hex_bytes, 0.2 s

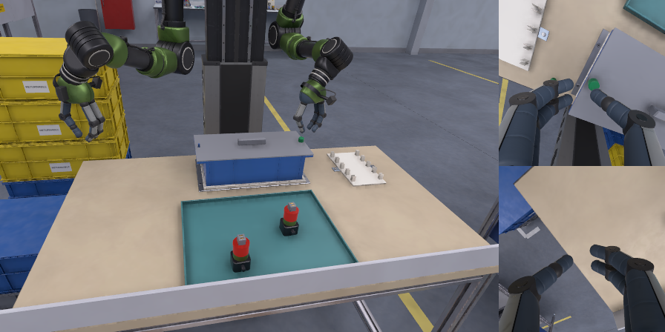R -409 370 740, 0 100 0, 96 0 -26, 22, tips 0 -20 145, 12 19 147, -12 19 147. L 210 409 935, 0 100 0, -85 0 -53, 22, tips 0 20 145, 12 -19 147, -12 -19 147. Base. Camera 561, 3 52 86, 100 -5 0

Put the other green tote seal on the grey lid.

800800800800800800D3180080080080080080080080080086C80E8268028009ABCB980081B8028007E57FF8007E8801800800800
